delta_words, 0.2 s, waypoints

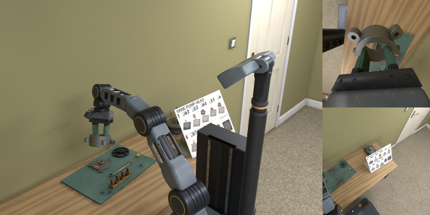R -287 743 1283, -8 95 -30, -97 -1 24, 38. Base. Camera 1097, -1 43 90, 100 2 0

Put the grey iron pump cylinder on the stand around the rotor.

R right 1 up 5 near 1 tipaway 0 open 22 B500500500
